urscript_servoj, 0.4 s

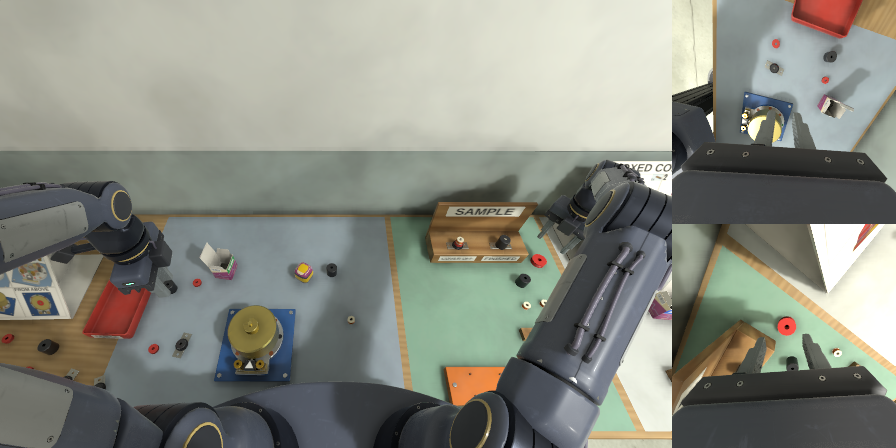R joints 30 58 -18 46 0 64 12, 532 -572 895, 0 0 -100, -76 -64 0, 52. L joints -1 4 -17 120 -23 52 97, 334 327 1038, 0 0 -100, 99 17 0, 24. Torso joints 584. Base. Head 0 52. Camera 48 -1 1591, 61 0 -79, 0 -100 0
servoj([0.5293, 1.0142, -0.3083, 0.8011, -0.0082, 1.1248, 0.2062]) # right
rq_move(134) # right
servoj([-0.0106, 0.0715, -0.2939, 2.0969, -0.3997, 0.9118, 1.6957]) # left
rq_move(199) # left
set_torso([0.584])
set_base([0.000, 0.000, 0.0000])
set_head([0.0012, 0.9079])

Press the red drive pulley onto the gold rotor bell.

servoj([0.5696, 1.1151, -0.2980, 0.7938, 0.0004, 1.0252, 0.1963]) # right
rq_move(198) # left
